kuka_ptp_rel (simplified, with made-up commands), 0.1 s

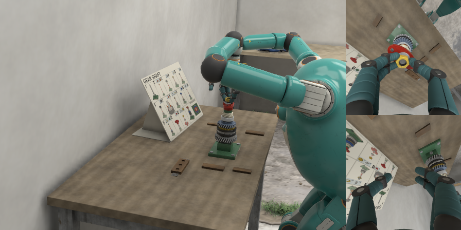R joints 90 97 -60 114 -57 58 64, 480 -228 206, 19 57 -80, -88 45 11, 50, tips 0 -34 145, 12 33 146, -12 34 147. L joints 121 43 -64 110 -73 99 -133, 380 2 234, 0 1 -100, -65 76 1, 19, tips 0 19 145, 12 -16 145, -12 -18 146. Torso joints 410. Camera 60 1807 766, 28 -91 -32, -95 -30 3

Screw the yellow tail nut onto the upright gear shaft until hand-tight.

R: GRIP(50.5)
L: PTP_REL {A1 -0.76, A2 -0.22, A3 0.88, A4 -0.10, A5 -0.32, A6 0.70, A7 -11.15}
L: GRIP(4.4)
L: SET_thumb({thumb_x 0.0, thumb_y 2.2, thumb_z 0.7})
L: SET_middle({middle_x 0.0, middle_y -1.0, middle_z 0.3})
